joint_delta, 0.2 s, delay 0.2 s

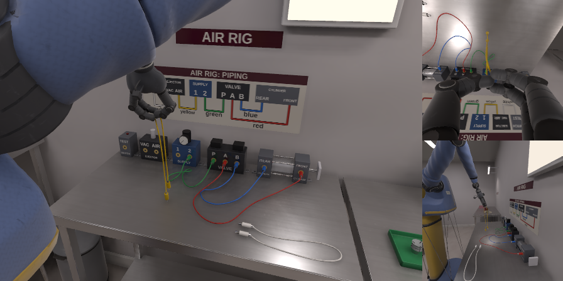R joints 122 40 -115 139 -69 -9 95, 614 -154 326, 38 5 -92, -4 100 4, 0, tips 0 -8 159, 15 5 160, -15 5 160. Torso joints 870. Base. Camera -143 -530 636, 88 23 -43, 25 -97 1

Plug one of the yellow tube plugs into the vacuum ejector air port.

R427444475518519377522501t500508495i500494496m500495497 B500500500
